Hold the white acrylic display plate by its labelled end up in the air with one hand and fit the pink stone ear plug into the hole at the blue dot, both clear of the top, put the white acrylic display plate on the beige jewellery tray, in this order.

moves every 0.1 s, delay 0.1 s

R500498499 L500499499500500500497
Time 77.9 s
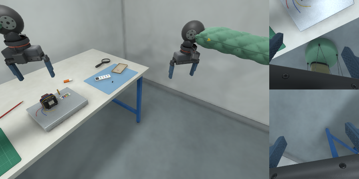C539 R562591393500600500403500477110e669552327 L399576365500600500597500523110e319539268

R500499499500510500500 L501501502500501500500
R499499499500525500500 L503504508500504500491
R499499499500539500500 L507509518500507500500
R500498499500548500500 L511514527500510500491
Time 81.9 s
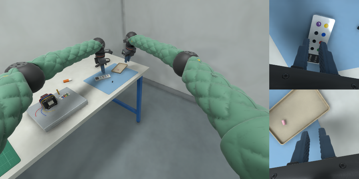C539 R485626501480596521570499571019e561566378 L441633467500600500544500410019e403564344

L518511505
L514512503500500500500
L507511500
L501509498
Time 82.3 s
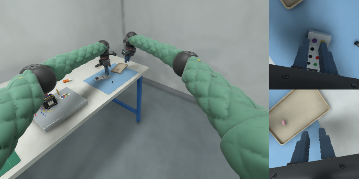C539 R484626501479596521570499571019e560566378 L447639469500600500544500410019e412567346

L499507498
hold
hold
L500499497
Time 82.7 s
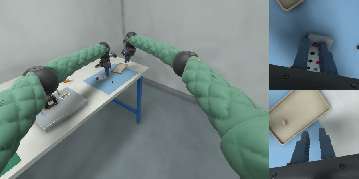C539 R485626501480596521570499571019e560566378 L447641470500600500544500410019e414569347

hold
hold
L501499497500500500489
hold
hold
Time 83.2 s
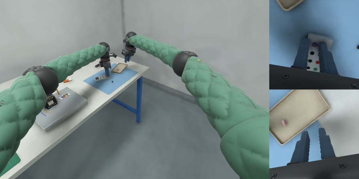C539 R484626501480596521570499571019e560566378 L447641470500600500544500410010e413569347

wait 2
L499497497500500500497
L499494497500500500505
L499492498
L500490498
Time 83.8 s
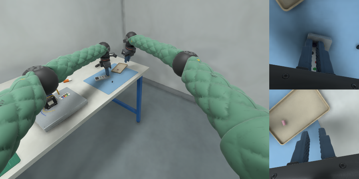C539 R484626501479596521570499571019e560566378 L447640469500600500544500410009e413568346

L500490497
L499491497
L499494498
hold
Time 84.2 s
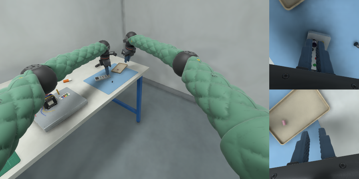C539 R484626501479596521570499571019e560566378 L447637469500600500544500410009e412567347

hold
hold
L505498497
L510497498
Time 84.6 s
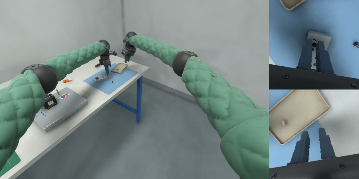C539 R484626501479596521570499571019e560566378 L447637470500600500544500410009e413567347

L516497499
L517498499
L513501498e537504506
R500498497 L506502497
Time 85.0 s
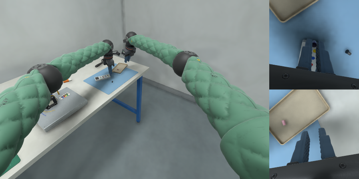C539 R484626501479595521570499571019e560566378 L454637470500600500544500410009e417567348

L501502498
L500505497
R500497498 L500506497
L500505497
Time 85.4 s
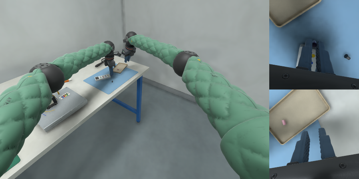C539 R484626501480596521570499571019e560566378 L455640470500600500544500410009e420567348

hold
hold
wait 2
L499498497500500500511
hold
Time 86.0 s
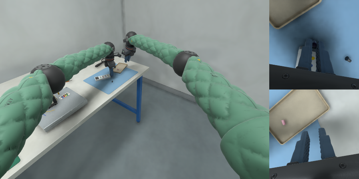C539 R484626501480596521570499571019e560566378 L455640470500600500544500410009e420567348

hold
hold
L499496497
L499493497
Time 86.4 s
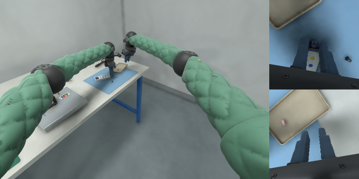C539 R484626501479596521570499571019e560566378 L455640470500600499544500410020e420567348

L500491497
L500491497
L497493496501500499503
L493495495502500497500
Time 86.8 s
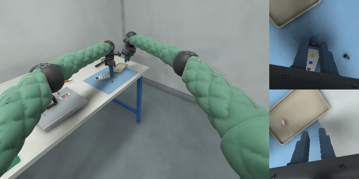C539 R484626501479595521570499571019e560566378 L455638470500600500544500410020e418566348

R496498497 L488497494503500494511
R491500495 L483497491504500491500
R482503493 L475496488505500488511
R472507490499500499500 L470494486507500485500
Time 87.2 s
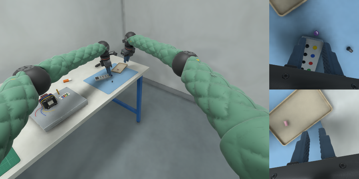C539 R481627500479596521570499571019e558567378 L448637467512599506544500410042e400568343

R465509488 L468494485508500483512e452517480
R464510487 L467494484508500482500e454520476
R470508489500500499500 L470492485508500484508
R479505491 L474494487507500486500
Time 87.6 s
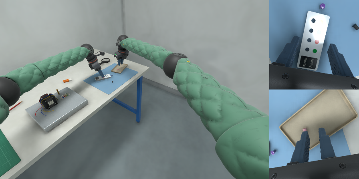C539 R468632496480596520570499571019e550568377 L437635462532593516544500410062e381573334

R490501494 L481495490505500489503
R498500496 L488496493503500493500
R499498497 L492496495502500496500
hold
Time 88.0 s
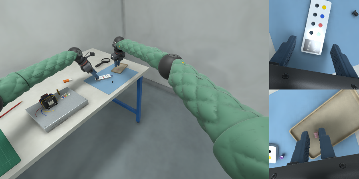C539 R464633495481596520570499571019e545569377 L429634459544587522544500410065e368579325

R502497497 L501498499
R504498497500500500500
hold
L501498499
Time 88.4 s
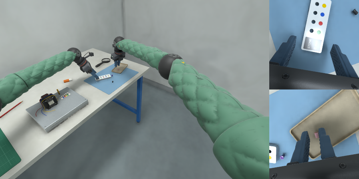C539 R464633495481596520570499571019e544569377 L429634458545586522544500410065e367580324

R501497497
L502497498
L503496498
R502497498
hold
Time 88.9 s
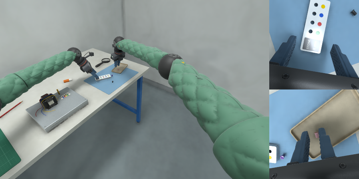C539 R464633495481596520570499571019e544569377 L429634458545586522544500410065e367580324

hold
R501504497 L502504500
R501510498 L503510501
R501513498500499500500 L503514501
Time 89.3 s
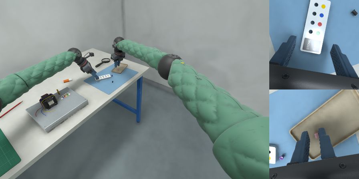C539 R464635495481596520570499571019e544569377 L430635458545586522544500410065e367580324

R501512498 L503513501
R502510497 L503511500
R502507497 L503508499500500500500e515506509
R502503496 L502504499
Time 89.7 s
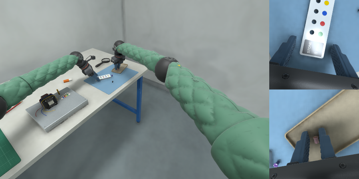C539 R464641496481596519570499572019e541572376 L431641459545586522544500410065e369583324

hold
hold
hold
R502497497
hold
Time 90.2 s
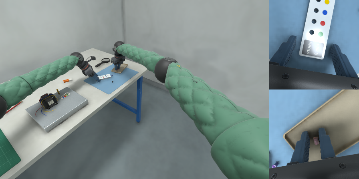C539 R463642496481596520569499572019e540573376 L431642459545586522544500410065e369583325

R502497496500500501481 L501498499500500500467
hold
hold
hold
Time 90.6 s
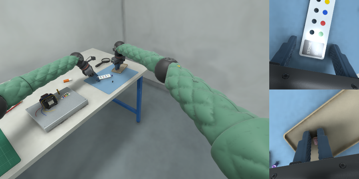C539 R463642496481596519569500572009e540573376 L431642459545586522544500410053e369583325

hold
hold
R502495497 L500496499
R502490496 L500491498
R503484496 L499484498
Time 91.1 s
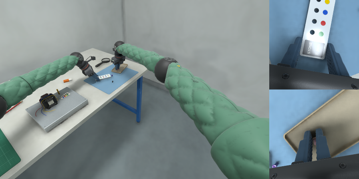C539 R463641496481596519569500572009e541572376 L431641459545586522544500410044e369583324

R504477496 L498478497
R503476496 L498477497
R502480496 L499481498
R502488496 L500488499
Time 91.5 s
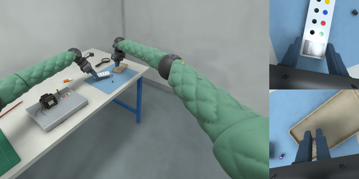C539 R464633495480596520569499572009e544570377 L429634458545586522544500410044e367580324

hold
hold
hold
L501497499
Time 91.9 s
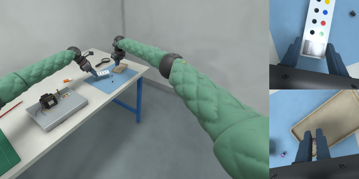C539 R464632495480596519569500572009e545568377 L429632458545586522544500410044e367579324

hold
hold
R503496497 L500497498
R503495497
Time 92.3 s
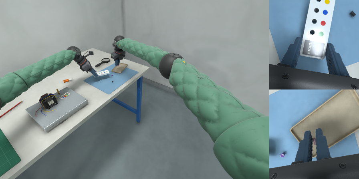C539 R464632495480596519569500572009e546568377 L429632458545586522544500410044e367579324

L501497499
hold
hold
R501498497
R500496495500498502500 L501496498501502500500
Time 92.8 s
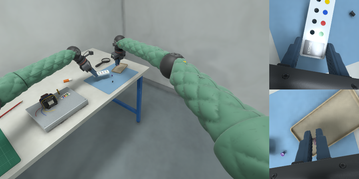C539 R464631495480596519569500572009e546568377 L429632458545586522544500410044e367579324

R499494492500496504500 L503494497501505499500
R497491488499494507500 L505491495502508498500
R495489484499491510500 L506489494502512497500e514504508
R494486481498489513500 L507486492503515496500e514503509
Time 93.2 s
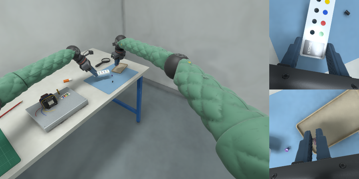C539 R463629492473595517564505576009e551569378 L430630457549585520536501407044e367579324

R493484478498487514500 L508483491504517495500e515505510
R492483477498486515500 L508483491504518495500e517506510
R492483476497486515500 L507484491504518495500e518504511
R492483477497487515500 L508484491504518495500
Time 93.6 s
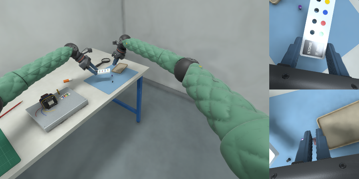C539 R459623482449586506544520588009e566575377 L433623453559580509507505400044e368580325

R492483476497487515500 L507484490504518495500
R493483476498486515500 L507483490504518495500
R493483476498486515500 L506483490504518496500
R493482476497486515500 L507483490504518496500
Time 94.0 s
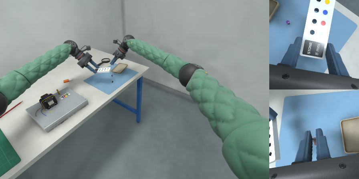C539 R455616472433573491520530593009e571582376 L436617450565576497481512402044e371580327

R494482476497487515500 L507484490503518495500
R493482476498487515500 L506484490503518495500e525494516
R494483475498486515500 L506484490504518495500
R494482475498486514500 L505485490504516496500
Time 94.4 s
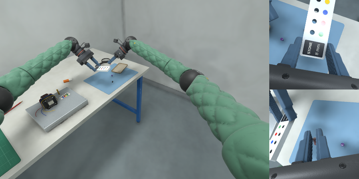C539 R453609462422557474494535594009e572589374 L438610446568571483457519412044e375578330

R495482475497486514500 L504488491503513497500
R494482476497487515500 L503490494501510498500
R494482476497487515500 L502493496501507498500
R495483476498486514500
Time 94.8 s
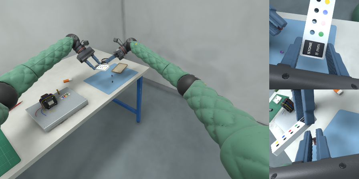C539 R450602452418538456469534589009e569595372 L440607444567570474444524420044e379577332

R496482476498486514500 L500498498
R496482474498486515500 L500498498
R496482475498487514500
R497483477498487514500
